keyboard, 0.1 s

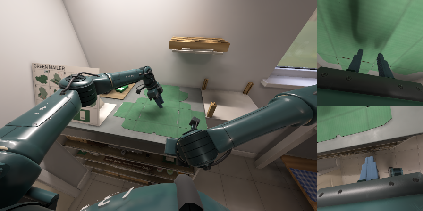R 71 399 208, -5 90 43, 98 12 -14, 0. L 16 412 513, 41 91 -8, 19 0 98, 36. Base. Head 12 40. Camera 463, 0 64 77, 100 0 0

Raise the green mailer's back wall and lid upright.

L> f10 s1
